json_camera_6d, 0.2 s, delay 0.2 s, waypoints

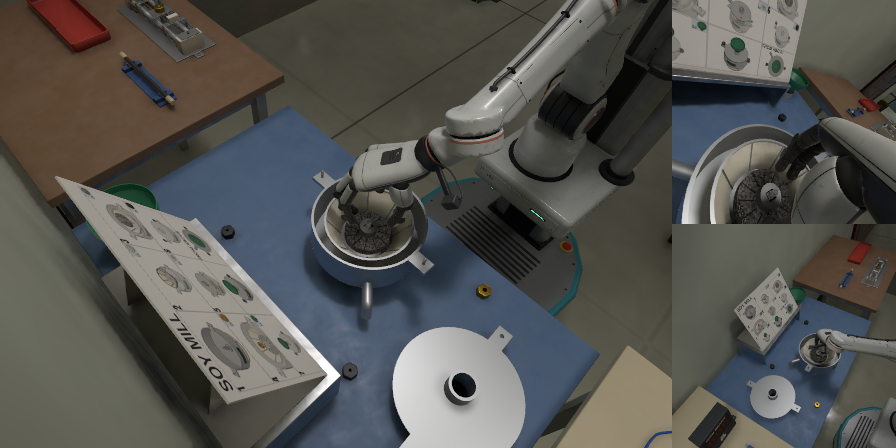R 73 -16 920, -5 56 82, -98 -20 8, 62, tips 21 24 177, 34 107 178, 9 107 178, -14 57 89, -31 56 82. Base. Camera 888, 4 -56 -83
{"arm": {"position": [0.073, -0.016, 0.920], "rotation": [-0.213, 0.801, -0.560, -0.976, -0.202, 0.082], "gripper": 0.062, "thumb": [0.021, 0.024, 0.177], "index": [0.034, 0.107, 0.178], "middle": [0.009, 0.107, 0.178], "ring": [-0.014, 0.057, 0.089], "little": [-0.031, 0.056, 0.082]}, "base": [0.000, 0.000, 0.000]}

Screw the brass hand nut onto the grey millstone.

{"arm": {"position": [0.074, -0.027, 0.903], "rotation": [-0.212, 0.803, -0.557, -0.977, -0.196, 0.090], "gripper": 0.058, "thumb": [0.021, 0.026, 0.177], "index": [0.034, 0.106, 0.178], "middle": [0.008, 0.107, 0.178], "ring": [-0.014, 0.057, 0.093], "little": [-0.030, 0.056, 0.084]}, "base": [0.000, 0.000, 0.000]}
